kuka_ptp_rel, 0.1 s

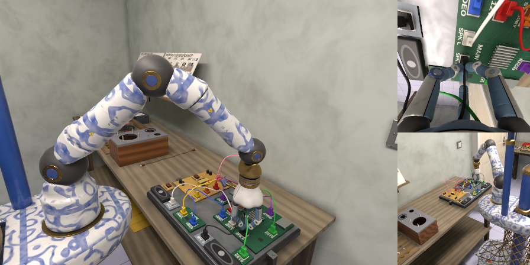R joints 39 41 8 94 -8 45 -7, 484 -275 89, 2 -1 -100, 94 -35 2, 1, tips 0 -9 147, 11 6 146, -4 2 143. Torso joints 565. Base. Camera 17 -637 588, 57 75 -33, 80 -60 2

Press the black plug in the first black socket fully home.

GRIP(0.2)
SET_index({index_x -0.6, index_y -1.0, index_z -0.5})
SET_middle({middle_x 0.7, middle_y -0.1, middle_z -1.2})
